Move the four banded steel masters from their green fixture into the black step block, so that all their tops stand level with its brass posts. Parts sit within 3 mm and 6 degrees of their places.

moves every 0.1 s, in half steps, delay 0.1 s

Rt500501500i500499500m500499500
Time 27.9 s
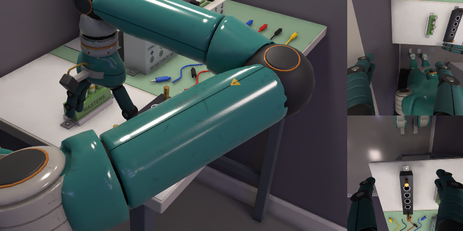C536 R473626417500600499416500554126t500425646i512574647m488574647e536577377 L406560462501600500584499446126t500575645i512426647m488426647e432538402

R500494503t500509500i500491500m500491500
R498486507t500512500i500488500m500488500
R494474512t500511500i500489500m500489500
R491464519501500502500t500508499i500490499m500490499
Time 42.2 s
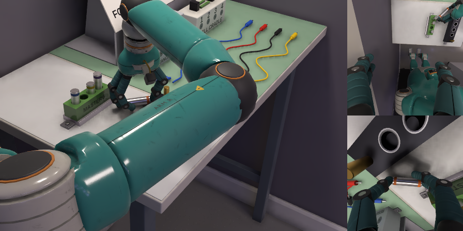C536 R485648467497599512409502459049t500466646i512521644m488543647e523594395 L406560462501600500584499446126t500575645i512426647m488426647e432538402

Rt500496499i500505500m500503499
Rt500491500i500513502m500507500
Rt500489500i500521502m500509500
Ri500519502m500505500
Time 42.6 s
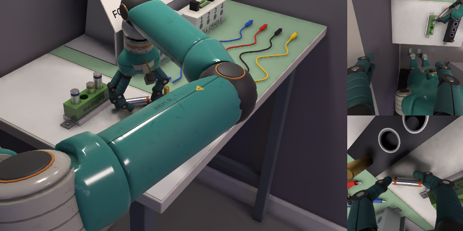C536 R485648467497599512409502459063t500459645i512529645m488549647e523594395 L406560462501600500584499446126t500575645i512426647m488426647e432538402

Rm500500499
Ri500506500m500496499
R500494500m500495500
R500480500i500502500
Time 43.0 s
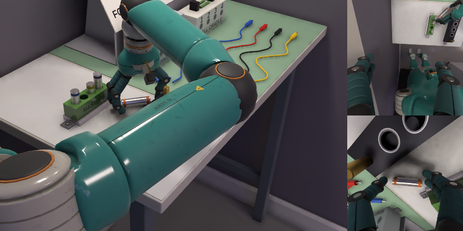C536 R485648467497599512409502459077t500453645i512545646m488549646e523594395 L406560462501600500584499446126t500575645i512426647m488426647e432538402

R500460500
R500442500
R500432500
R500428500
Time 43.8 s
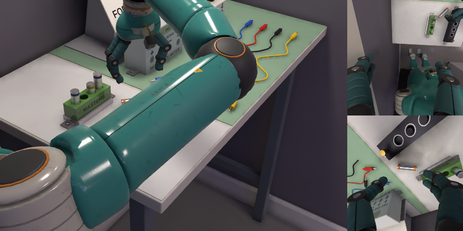C536 R485627467497599512409502459076t500453645i512546646m488547647e521584396 L406560462501600500584499446126t500575645i512426647m488426647e432538402

R498498501
hold
hold
R497500500500516500500t500508500i500491500m500492500e500492497
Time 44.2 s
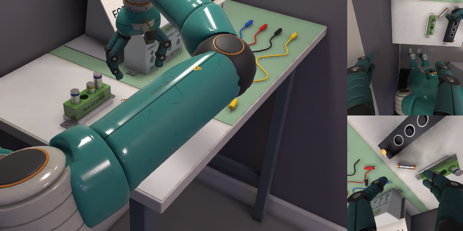C536 R485625467497599512409502459076t500453645i512546646m488547647e521583396 L406560462501600500584499446126t500575645i512426647m488426647e432538402

R497500500501532502500t500511500i500488500m500488500
R496498501501538502500t500510500i500488500m500488500
R496500501500538503500t500511500i500488500m500488500
R496500501500536503500t500512500i500488500m500488500
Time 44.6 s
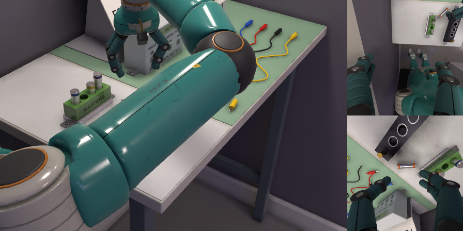C536 R484625467498599513403501477057t500462646i512536647m488537647e521582396 L406560462501600500584499446126t500575645i512426647m488426647e432538402

R496500501500536503500t500512500i500490500m500489500
R496500501500536503500t500506499i500495499m500495499
R496500501500538503500t500503500i500497500m500497500
R496500501500538503500t500505499i500496499m500495499
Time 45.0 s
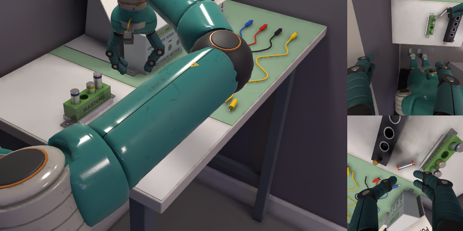C536 R483625468500599512400499505033t500474645i512525646m488525647e520582397 L406560462501600500584499446126t500575645i512426647m488426647e432538402

R496500501500536503500t500512497i500491498m500490498
R496500501500536503500t500503500i500498500m500497500e495492504
R497500502500536503500t500497501i500502501m500502501
R497500502501538502500
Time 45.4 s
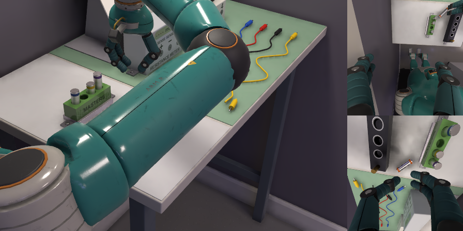C536 R482625468501599512406497533019t500482644i512519645m488518645e519581398 L406560462501600500584499446126t500575645i512426647m488426647e432538402

R496500501501538502500t500496501
R494500499500536503500
R496500501500536503500
R494500502500536503500
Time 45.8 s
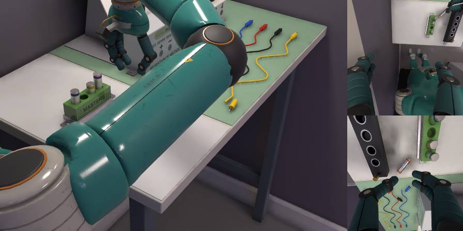C536 R481625468503599511421496562029t500476646i512523646m488522647e517581399 L406560462501600500584499446126t500575645i512426647m488426647e432538402

R496500501498536501500
R496500501498538501500
R496500501500538503500
R496500501500536503500e494492502
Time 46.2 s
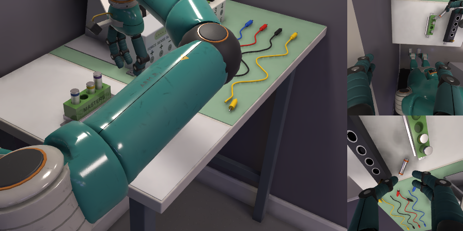C536 R480625468505600509442496581029t500476646i512523646m488522647e515581400 L406560462501600500584499446126t500575645i512426647m488426647e432538402

R496500501501536502500
R496500501501536502500
R496502501500534503500
R498500501500522503500
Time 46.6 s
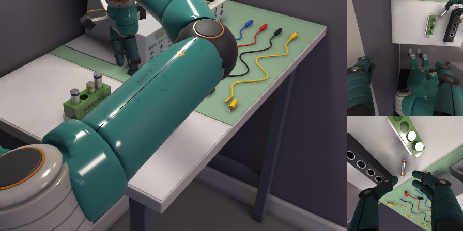C536 R479625468505600508467495594029t500476646i512523646m488522647e514580401 L406560462501600500584499446126t500575645i512426647m488426647e432538402

hold
hold
R500514500
R500532500
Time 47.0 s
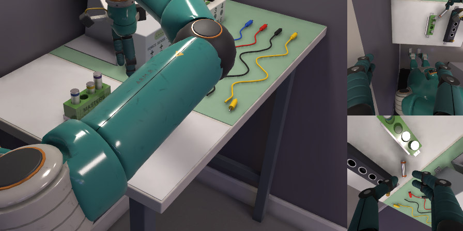C536 R479626468505600507473494596029t500476646i512523646m488522647e514581401 L406560462501600500584499446126t500575645i512426647m488426647e432538402

R498556501
R500572503
R500568500
R500558500
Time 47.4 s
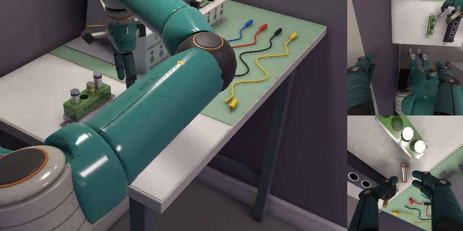C536 R479636469505600507473495596029t500476646i512523646m488523647e515586401 L406560462501600500584499446126t500575645i512426647m488426647e432538402

R500544500
R500530500
R500520500e500502500
R500516500
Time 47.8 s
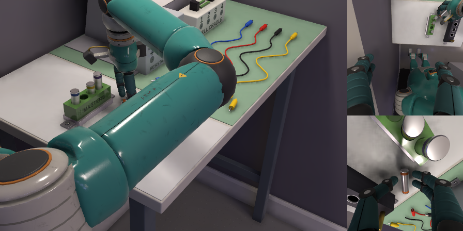C536 R479646469505600507473495596029t500476646i512523646m488523647e515592401 L406560462501600500584499446126t500575645i512426647m488426647e432538402

R500508500
hold
hold
Rt500508500i500492500m500491500
Rt500511500i500488500m500488500
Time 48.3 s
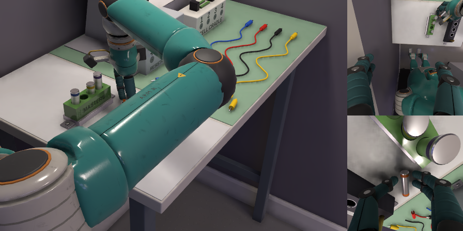C536 R479648468505600507473495596029t500477645i512523646m488523647e515592401 L406560462501600500584499446126t500575645i512426647m488426647e432538402

Rt500507500i500495500m500495500
Rt500506498i500495498m500494498
Rt500513494i500490496m500489495
Rt500521490i500483493m500482492
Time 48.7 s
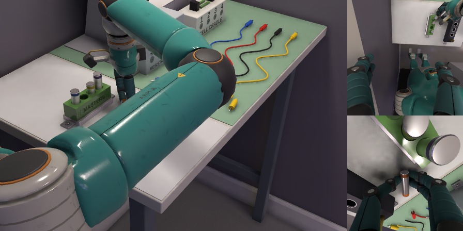C536 R479648468505600507473495596015t500483645i512516647m488516647e515592401 L406560462501600500584499446126t500575645i512426647m488426647e432538402

R500494500t500521490
R500474500t500521490i500484493m500482492
R501452502499500506500
R503436500499502516500
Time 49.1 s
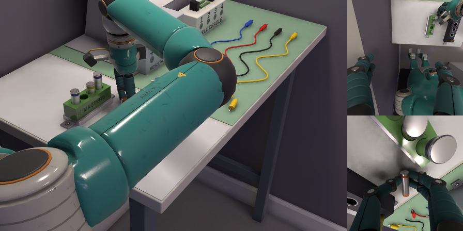C536 R479645469504600507473495596012t500485644i512514646m488514646e516590401 L406560462501600500584499446126t500575645i512426647m488426647e432538402

R504432499496504525500
R504434499495504534500
R506434501494504536500
R506434501494504536500
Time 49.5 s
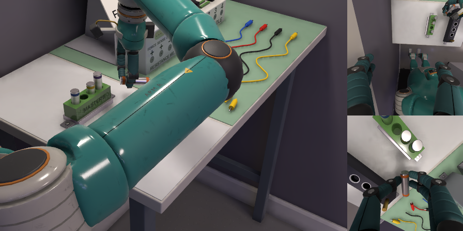C536 R479630469483599504477492597012t500485644i512514646m488514646e518587399 L406560462501600500584499446126t500575645i512426647m488426647e432538402

R510440493494504536500
R519448481496506538500
R529464469496506538500
R539484454494504536500e550524453
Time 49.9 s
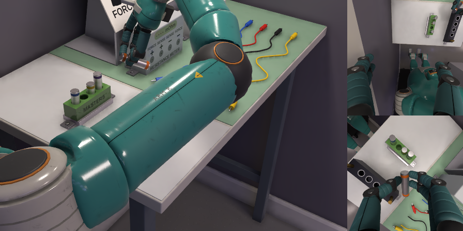C536 R482617466456590502483490598012t500485644i512514646m488514646e523588394 L406560462501600500584499446126t500575645i512426647m488426647e432538402

R541500448494504536500
R543504446494504536500
R543502446494504536500
R541506445493504538500
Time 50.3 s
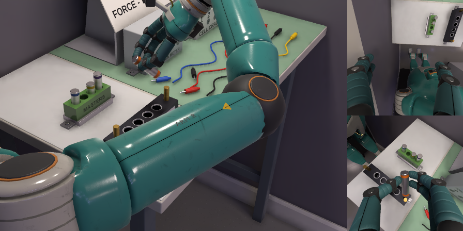C536 R489616456436577501489490599012t500485644i512514646m488514646e532594385 L406560462501600500584499446126t500575645i512426647m488426647e432538402

R541506445493504538500
R541504448494504536500
R541504448494504536500
R540506446496504538500e519536444
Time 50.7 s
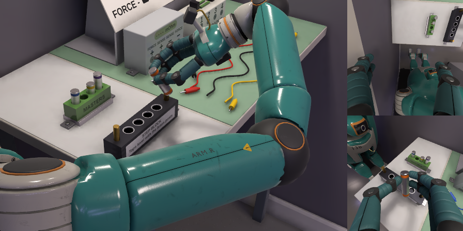C536 R499617442415553500496492600012t500485644i512514646m488514646e540606369 L406560462501600500584499446126t500575645i512426647m488426647e432538402

R536516451496504538500
R531534458494504536500
R522552472493504538500
R511564487493504538500
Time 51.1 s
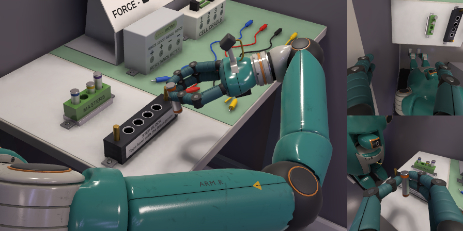C536 R506620433405530502500495600012t500485644i512514646m488514646e542614361 L406560462501600500584499446126t500575645i512426647m488426647e432538402

R500568497495504531500
R498568501497502520500
R500554500499500508500
R499536498
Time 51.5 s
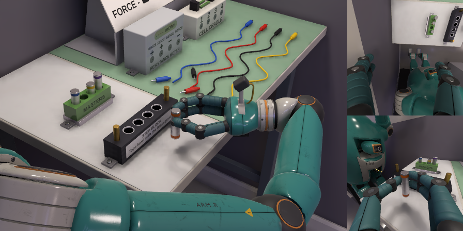C536 R507634431400508504504499600012t500485644i512514646m488514646e538626360 L406560462501600500584499446126t500575645i512426647m488426647e432538402

R500522500
R500514500
R498510501
hold
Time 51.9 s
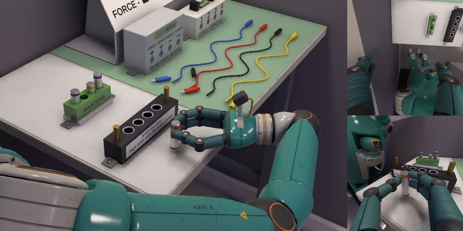C536 R507640431400507504504499600012t500485644i512514646m488514646e536629361 L406560462501600500584499446126t500575645i512426647m488426647e432538402

hold
Rt500516493i500487495m500487495
Rt500505498i500496499m500495499
Rt500499500i500501500m500501500
Rt500498500i500502500m500502500
Rt500497500i500503500m500503500
Rt500496500i500504500m500504500
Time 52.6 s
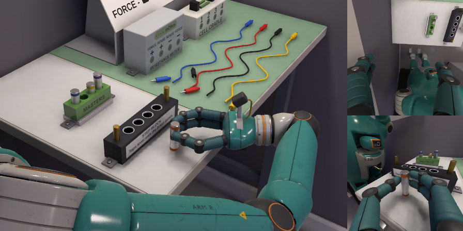C536 R507640431400507504504499600016t500483645i512516646m488516647e536629361 L406560462501600500584499446126t500575645i512426647m488426647e432538402

Rt500492500i500507500m500508500
Rt500494501
hold
Ri500502500
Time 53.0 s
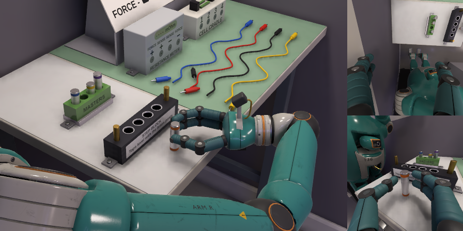C536 R507640431400507504504499600031t500475645i512523646m488524647e536629361 L406560462501600500584499446126t500575645i512426647m488426647e432538402

R504500499t500499500
R519496499i500501500
R533488498
R534476500e507474512
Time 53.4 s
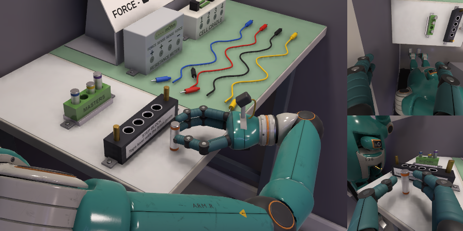C536 R510640431400507504504499600032t500475645i512524646m488524647e536628361 L406560462501600500584499446126t500575645i512426647m488426647e432538402

R524468499500498497500
R514470499508492487500
R506480501514486475500
R500484503516482471500
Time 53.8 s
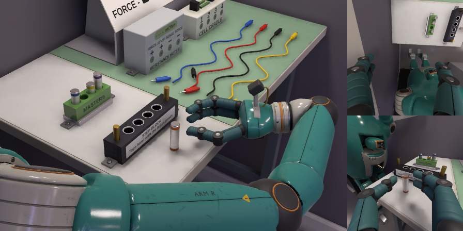C536 R515634431401514500500495600033t500474645i512524646m488524647e538623364 L406560462501600500584499446126t500575645i512426647m488426647e432538402

R498484501516482471500
R498484501516484471500
R498484501518484470500
R498484501516482471500
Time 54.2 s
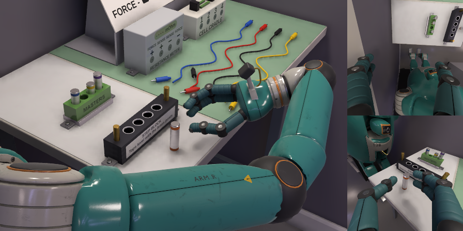C536 R514631431407536491485485598033t500474645i512524646m488524647e539615368 L406560462501600500584499446126t500575645i512426647m488426647e432538402

R498484501516482471500e508456504
R498486501516484471500e510450497
R497484500515484469500e511450495
R496486501516484468500e509452496
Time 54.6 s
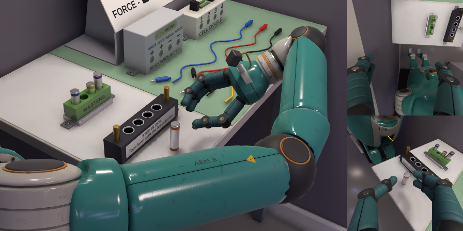C536 R514628431422560485465478591033t500474645i512524646m488524647e541603369 L406560462501600500584499446126t500575645i512426647m488426647e432538402

R493488500516484471500e507460492
R490486500517482473500e506456491
R487492499516482471500e506460491
R487492499516484471500
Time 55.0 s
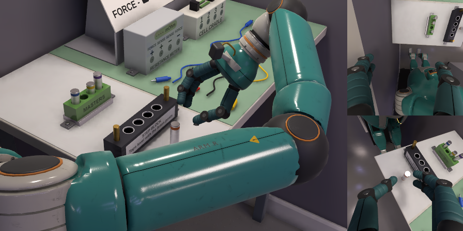C536 R513626431437576484451476584033t500474645i512524646m488524647e542596368 L406560462501600500584499446126t500575645i512426647m488426647e432538402

R487496499516484471500
R486498501516484471500
R484500499516484471500
R484500499516484471500
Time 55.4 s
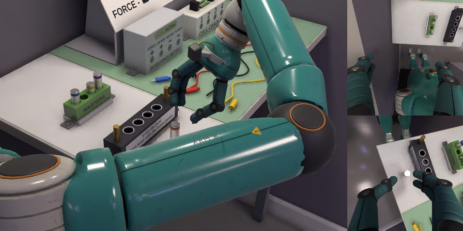C536 R510626431458590488436480574033t500474645i512524646m488524647e543591366 L406560462501600500584499446126t500575645i512426647m488426647e432538402

R486500501516482471500
R486500501516482471500
R484500499516484471500
R484500499516484471500
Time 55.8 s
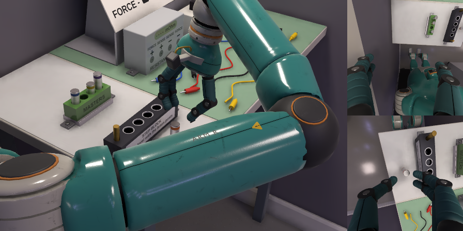C536 R507626431480598495423487562033t500474645i512524646m488524647e543588366 L406560462501600500584499446126t500575645i512426647m488426647e432538402

R486502498515486474500
R492502499509490486500
hold
R500500500500500500500
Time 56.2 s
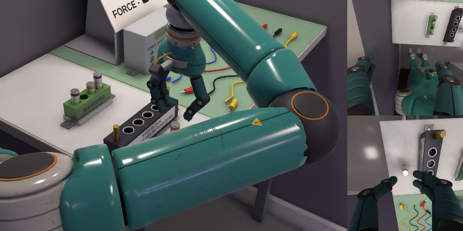C536 R505627431495600503416494554033t500474645i512524646m488524647e543586365 L406560462501600500584499446126t500575645i512426647m488426647e432538402

hold
hold
R500516500t500504500i500496500m500496500
R502534499t500506499i500496499m500496499
R502536499t500503500i500497500m500497500
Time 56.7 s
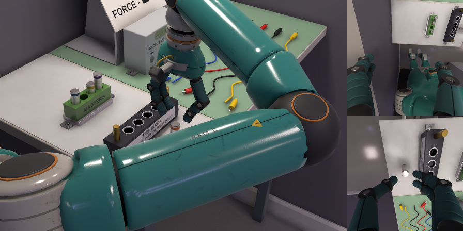C536 R505630431495600503416494554027t500477645i512522646m488522646e543588365 L406560462501600500584499446126t500575645i512426647m488426647e432538402

R500530500t500506498i500495499m500495499
R500524500t500513495i500490497m500490497
R500520500t500499501i500500501m500500501
R500512500t500495502m500503501
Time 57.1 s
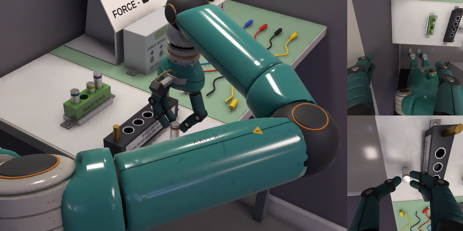C536 R505635431495600503416494554012t500486642i512516645m488516645e543590365 L406560462501600500584499446126t500575645i512426647m488426647e432538402

Rt500491503i500505502
Rt500496501
Rt500499500
Rt500504500i500495500m500496500
Rt500505500m500495500
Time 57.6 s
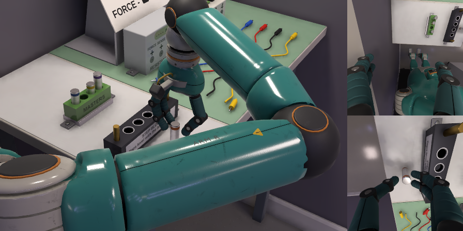C536 R505636431495600503416494554025t500478645i512520647m488520646e543591364 L406560462501600500584499446126t500575645i512426647m488426647e432538402

Rt500505500i500494500
Rt500505500i500494500m500495500
Rt500505500m500495500
Rt500501500i500498500m500499500
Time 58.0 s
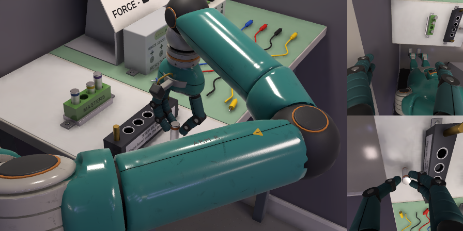C536 R505636431495600503416494554012t500484645i512514647m488515647e543591364 L406560462501600500584499446126t500575645i512426647m488426647e432538402

Rt500505498i500496498m500497499
Rt500509496i500493496m500494497
R500498500t500510495i500492496m500493497e498490501
R500484500t500510496i500492497m500492497
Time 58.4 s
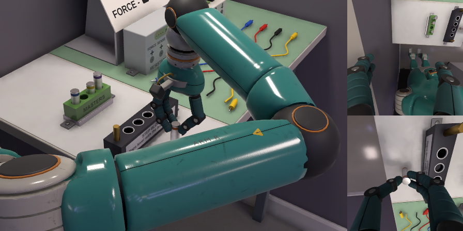C536 R505636431495600503416494554008t500487645i512512646m488513646e543590364 L406560462501600500584499446126t500575645i512426647m488426647e432538402

R498466501t500510496m500492497
R497444502
R493430508t500510496i500492497m500491497
R471438528t500512495i500491496m500490496
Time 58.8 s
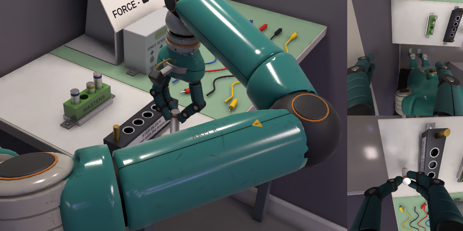C536 R505627431495600503416494554008t500487645i512511646m488513646e543587365 L406560462501600500584499446126t500575645i512426647m488426647e432538402

R449460549t500513494i500490496m500489496
R441484558
R447500553
R463514534
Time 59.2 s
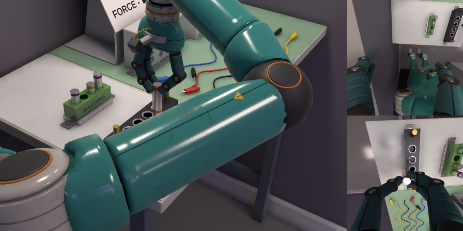C536 R493621443495600503416495554007t500487644i512511646m488512646e534583381 L406560462501600500584499446126t500575645i512426647m488426647e432538402

R482520516
R496514505
hold
R500500500
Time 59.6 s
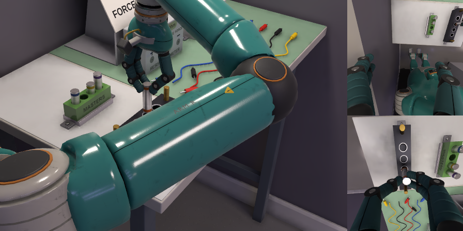C536 R491623445495600503416494554007t500487644i512511646m488512646e533584383 L406560462501600500584499446126t500575645i512426647m488426647e432538402

hold
R500500500
R502506499501500502500
R503512498502500503500
R502514499
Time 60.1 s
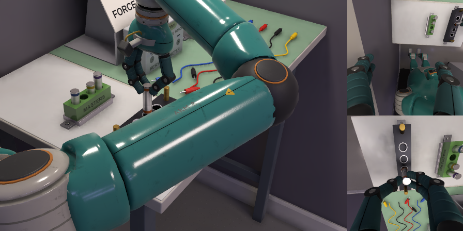C536 R491625445494600504416493554007t500487644i512511646m488512646e534585382 L406560462501600500584499446126t500575645i512426647m488426647e432538402

R500514500
R500520500e504504495
R500524500
R500524500
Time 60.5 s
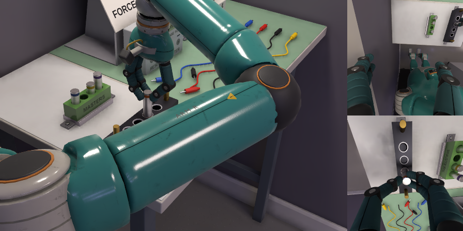C536 R491629445494600504416493554007t500487644i512511646m488512646e534587381 L406560462501600500584499446126t500575645i512426647m488426647e432538402

R500526500
R500520500
R500516500
hold
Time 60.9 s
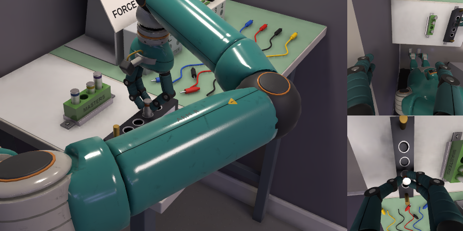C536 R491634445494600504416493554007t500487644i512511646m488512646e535589381 L406560462501600500584499446126t500575645i512426647m488426647e432538402

R500502500
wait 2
Rt500506498i500495499m500494498
Rt500500501i500499500m500499500
Rt500498500i500501500m500502500
Rt500498500i500503500m500503500
Rt500497499i500504500m500504500
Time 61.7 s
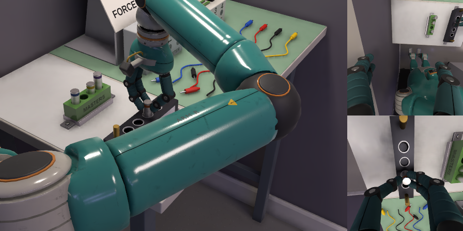C536 R491634445494600504416492554010t500485645i512512646m488514646e535590381 L406560462501600500584499446126t500575645i512426647m488426647e432538402

Rt500497500i500504500m500504500
Ri500503500
R500500500t500499500
Rt500498500i500502500m500501500
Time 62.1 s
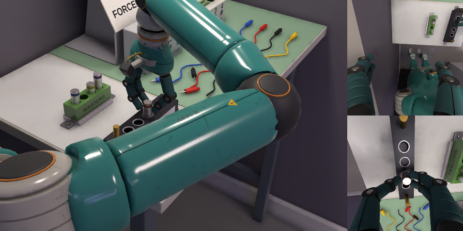C536 R491634445494600504416493554017t500482645i512516646m488518646e535590381 L406560462501600500584499446126t500575645i512426647m488426647e432538402

Ri500502500m500501500
R500492500i500502500m500501500
R500478500t500498500
R492462506
R480452517
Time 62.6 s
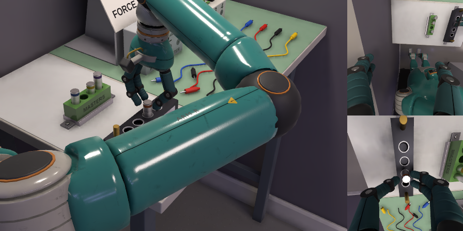C536 R491630446494600504416492554022t500480645i512519646m488519646e534587382 L406560462501600500584499446126t500575645i512426647m488426647e432538402

R460458534
R441478551499500498500
R431494561
R429498562e433484561
